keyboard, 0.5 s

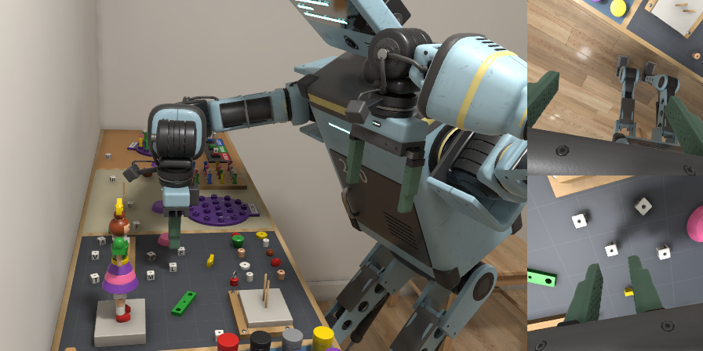R -139 504 952, 0 100 1, -20 -1 98, 28. L 201 295 766, 0 100 0, -50 0 87, 110. Base. Camera 576, 3 35 94, 100 -8 0

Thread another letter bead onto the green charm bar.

R> f3 s2
